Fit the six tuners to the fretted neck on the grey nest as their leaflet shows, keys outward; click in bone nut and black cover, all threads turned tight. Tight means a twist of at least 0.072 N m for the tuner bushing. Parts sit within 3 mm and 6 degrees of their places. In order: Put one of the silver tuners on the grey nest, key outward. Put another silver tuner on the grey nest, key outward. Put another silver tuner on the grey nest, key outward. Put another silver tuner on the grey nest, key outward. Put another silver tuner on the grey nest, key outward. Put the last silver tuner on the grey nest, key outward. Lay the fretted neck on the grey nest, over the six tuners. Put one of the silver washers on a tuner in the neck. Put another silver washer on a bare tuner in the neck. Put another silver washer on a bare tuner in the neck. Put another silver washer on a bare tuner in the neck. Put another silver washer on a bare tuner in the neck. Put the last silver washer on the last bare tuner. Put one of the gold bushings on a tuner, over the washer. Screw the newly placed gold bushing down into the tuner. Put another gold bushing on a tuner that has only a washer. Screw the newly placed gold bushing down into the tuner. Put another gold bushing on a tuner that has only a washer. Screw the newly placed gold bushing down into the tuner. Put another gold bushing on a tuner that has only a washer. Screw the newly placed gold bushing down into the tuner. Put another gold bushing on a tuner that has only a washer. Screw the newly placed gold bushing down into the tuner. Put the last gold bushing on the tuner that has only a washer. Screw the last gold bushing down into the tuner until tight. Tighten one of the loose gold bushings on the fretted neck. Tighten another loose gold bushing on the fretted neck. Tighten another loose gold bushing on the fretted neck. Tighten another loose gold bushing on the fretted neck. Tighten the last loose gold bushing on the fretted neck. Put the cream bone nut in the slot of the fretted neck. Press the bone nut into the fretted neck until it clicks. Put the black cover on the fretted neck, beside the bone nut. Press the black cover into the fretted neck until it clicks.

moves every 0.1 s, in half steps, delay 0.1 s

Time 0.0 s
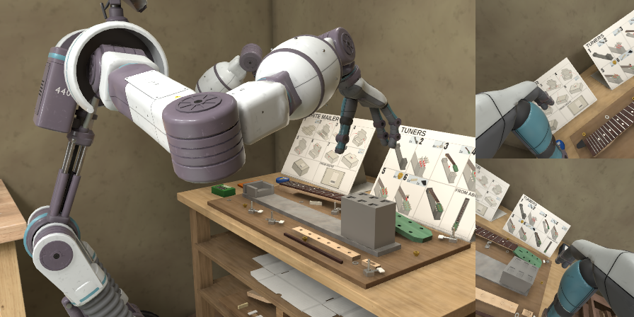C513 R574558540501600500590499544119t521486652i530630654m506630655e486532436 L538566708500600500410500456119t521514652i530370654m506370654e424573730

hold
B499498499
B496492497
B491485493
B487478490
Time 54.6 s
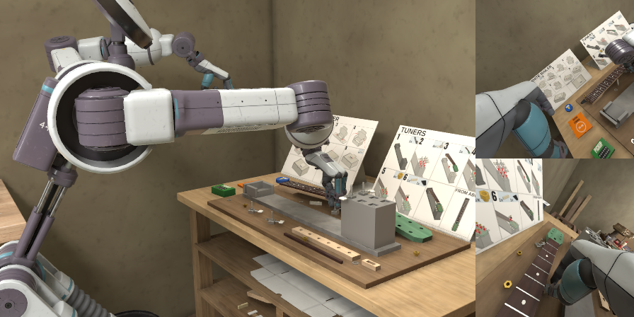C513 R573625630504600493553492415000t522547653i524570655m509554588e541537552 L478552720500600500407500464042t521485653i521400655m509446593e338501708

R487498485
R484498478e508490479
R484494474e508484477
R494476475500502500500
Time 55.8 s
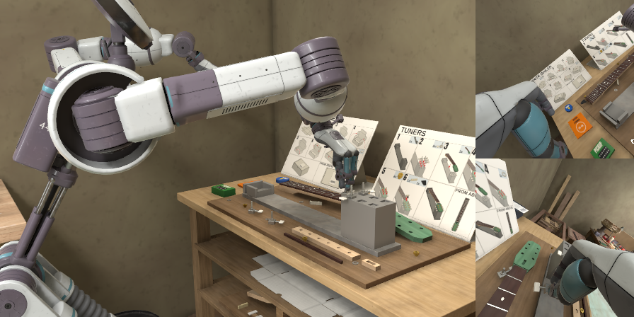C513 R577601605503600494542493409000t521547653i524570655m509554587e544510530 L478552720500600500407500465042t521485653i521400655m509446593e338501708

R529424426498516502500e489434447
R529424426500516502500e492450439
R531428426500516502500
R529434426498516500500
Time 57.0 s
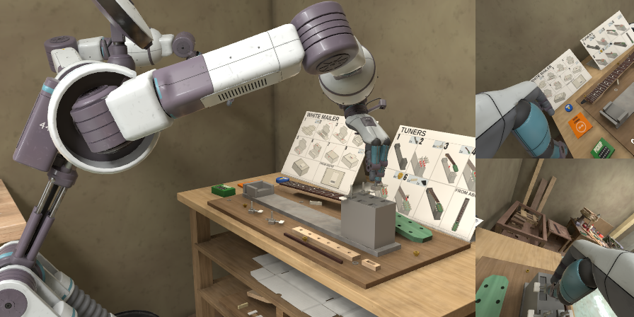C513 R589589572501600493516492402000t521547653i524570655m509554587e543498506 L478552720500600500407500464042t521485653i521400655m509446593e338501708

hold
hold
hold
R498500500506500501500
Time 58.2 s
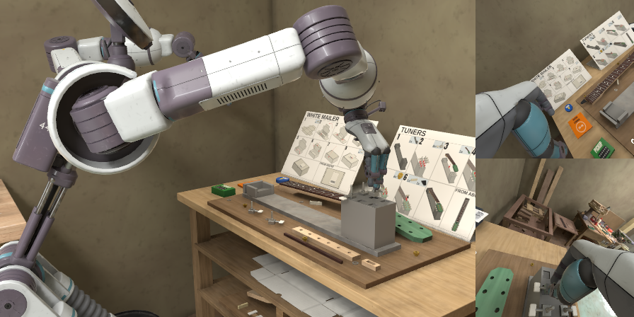C513 R588592572501600503518503402000t521547653i524570655m509554587e544499499 L478552720500600500407500464042t521485653i521400655m509446593e338501708

R502502500
R502506500502502500500
R500508502t502503499i501496499m500500499
R500508500
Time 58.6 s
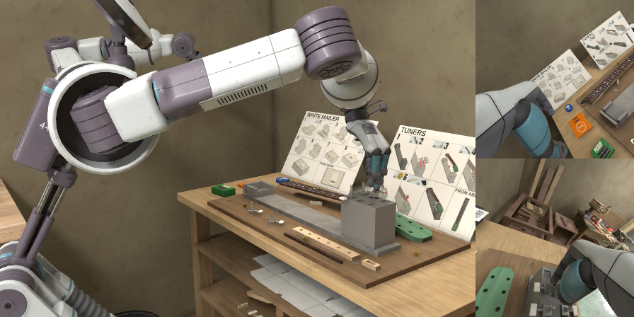C513 R589592572500600504518504402000t521547653i524570655m509554587e544500499 L478552720500600500407500464042t521485653i521400655m509446593e338501708

R500508500
hold
hold
hold
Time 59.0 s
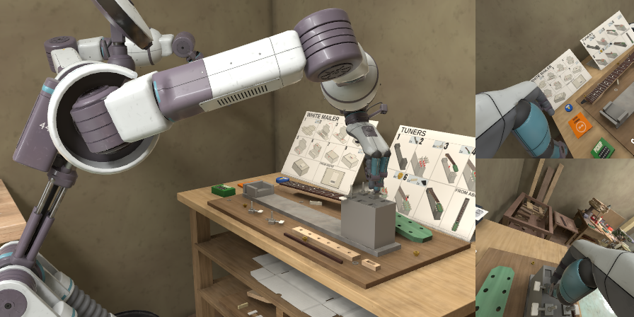C513 R589594572500600504518504402000t523548653i525570655m509554586e544501499 L478552720500600500407500465042t521485653i521400655m509446593e338501708

R500498500
R500494500
R500494500
hold
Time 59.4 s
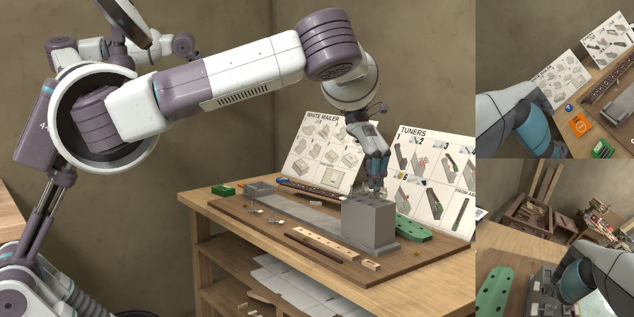C513 R589593572500600504518504402000t523547653i525570655m509554586e544500499 L478552720500600500407500464042t521485653i521400655m509446593e338501708

hold
R498498500494490497500
R496498500490482495500
hold
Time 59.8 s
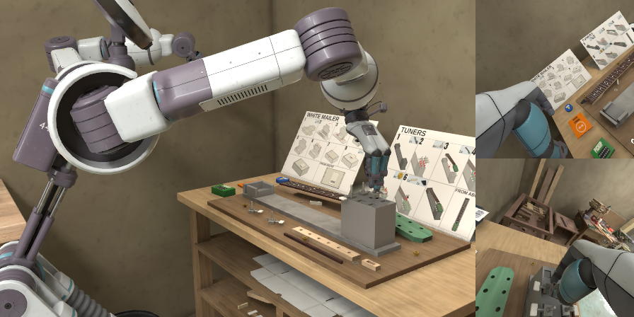C513 R589593572501600502520502402000t523547653i525570655m509554586e544500499 L478552720500600500407500464042t521485653i521400655m509446593e338501708

R498500500498496498500
R500502498e498492502
R502504498
R502506500
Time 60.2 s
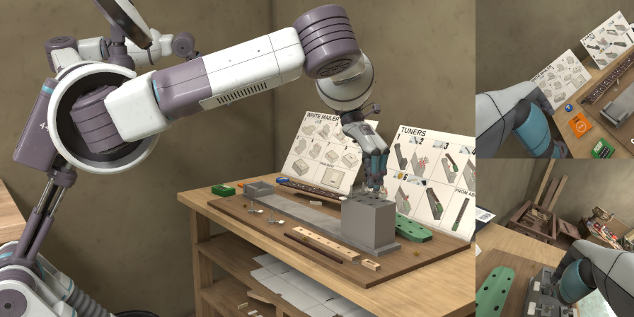C513 R588593572502600500526499403000t523547653i525570655m509554586e543499500 L478552720500600500407500464042t521485653i521400655m509446593e338501708

R500508502t499503500i500495499
hold
hold
hold
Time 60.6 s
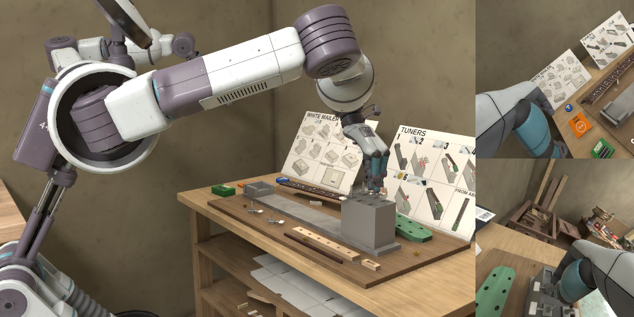C513 R588594572502600500526499403000t522547654i524569656m509554586e544499501 L478552720500600500407500464042t521485653i521400655m509446593e338501708

hold
R500502500
R500506500t501503499i501497499
Rt500501500i500499500
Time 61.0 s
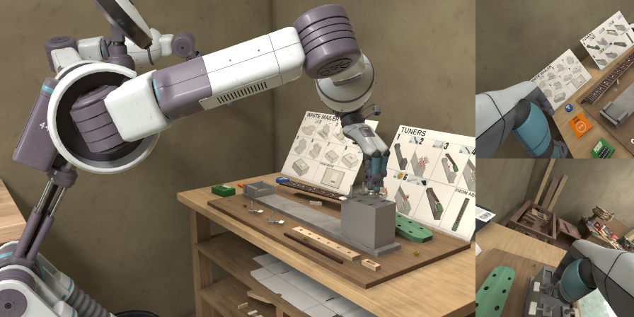C513 R588594572502600500526499403000t521547654i524569656m509554586e544499500 L478552720500600500407500464042t521485653i521400655m509446593e338501708

R500502500500502500500t500499500i500501500
hold
R500502500500500500500t500499500i500501500
R500500500t500499500i500501500
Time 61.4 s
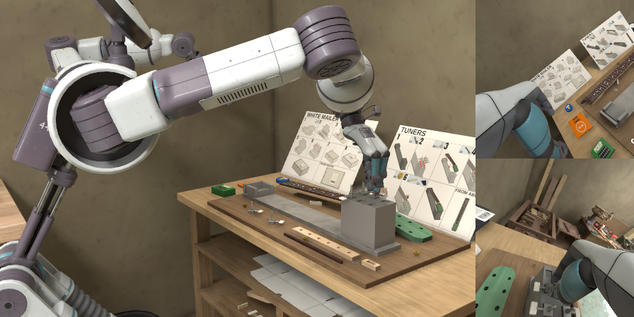C513 R588595572502600500525499403000t521546654i524571656m509554586e544499501 L478552720500600500407500464042t521485653i521400655m509446593e338501708

Rt500497500i499503500
Rt500494500i499506500m500500502
R500498500i499505499m500500504
R500488500500498500500m500499504
R500474500500496500500m500500503
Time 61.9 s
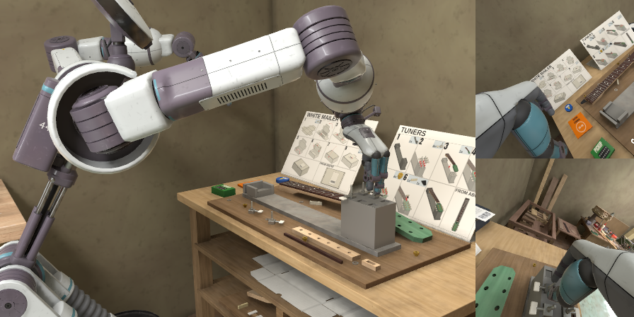C513 R588594572503600500525499403004t521540654i524575655m509554588e544499501 L478552720500600500407500464042t521485653i521400655m509446593e338501708

R500464500500482500500t500500499m500500503
R500460498500464502500
R498462498500448504500e484466456
R500464498500440504500e482466452
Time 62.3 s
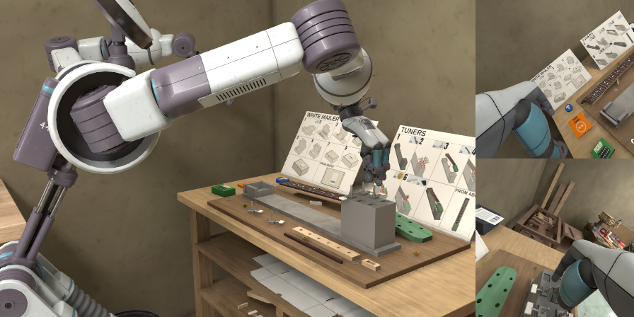C513 R588588572502600500539499408005t521540653i524577655m509554592e542495497 L478552720500600500407500464042t521485653i521400655m509446593e338501708

R500472500500444502500e484476452
R500480500500456502500e488486457
R500490500500474500500
hold
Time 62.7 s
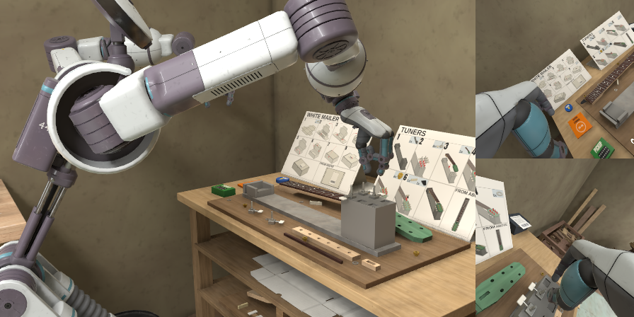C513 R588582572500600499571500430005t521540653i524577655m509554592e539490488 L477552720500600500407500465042t521485653i521400655m509446593e338501708

hold
hold
hold
Re507524489
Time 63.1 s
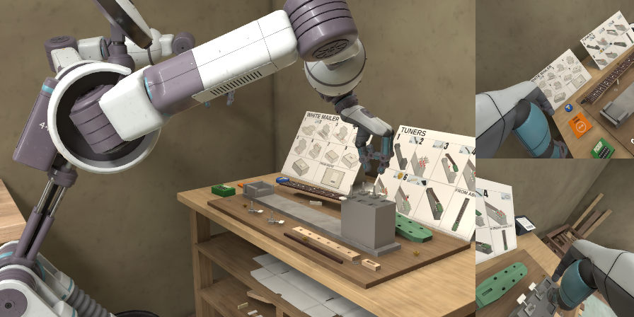C513 R588581572500600500574499433005t521540653i524577655m509554592e539490486 L478552720500600500407500464042t521485653i521400655m509446593e338501708

Re514548479
Re516560477
R500502500e516562481
Re514560483
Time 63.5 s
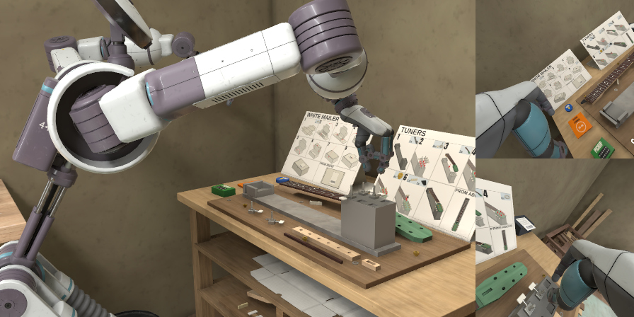C513 R588581572500600500574500433005t521540653i524577655m509554592e541498483 L478552720500600500407500465042t521485653i521400655m509446593e338501708

R500500502e511556485
Re511558489
Re511562491
Re509556493 Le498502500
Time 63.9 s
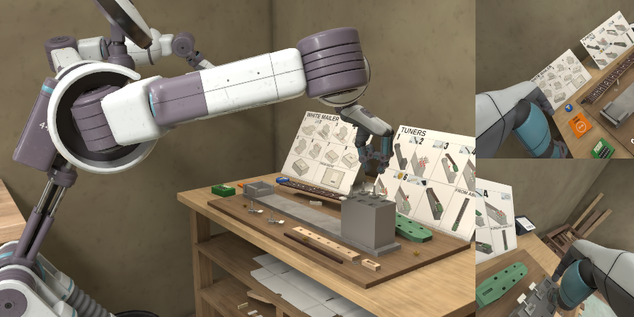C513 R588581572500600500574500433005t521540653i524577655m509554592e543510480 L478552720500600500407500464042t521485653i521400655m509446593e338500708

hold
hold
hold
R496488504500496500500
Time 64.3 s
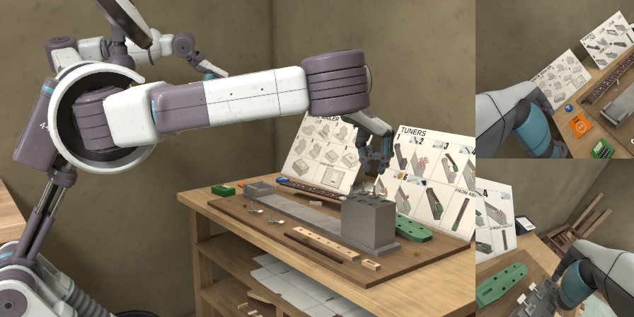C513 R589581571500600500574500433005t521540653i524577655m509554592e545517479 L478552720500600500407500465042t521485653i521400655m509446593e338501708

R493480507500490500500e494476495 Le498500500
R485490515500482500500e494466499
R472506524500474500500e496478500
R459518534500464500500e498494498
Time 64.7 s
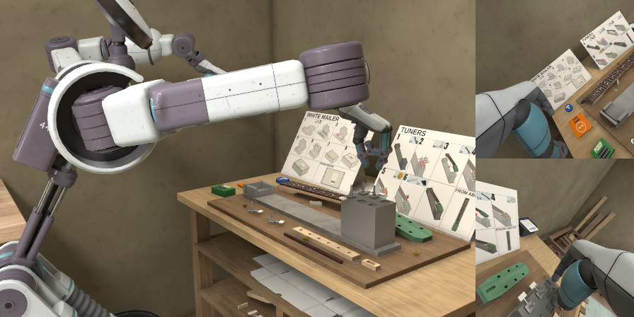C513 R587579573500600500578499438005t521540653i524577655m509554592e544513479 L478552720500600500407500465042t521485653i521400655m509446593e338501708

R452524542500456500500e499502492
R448526545500446500500e499508492
R445524547500438500500
R443524547502434500500
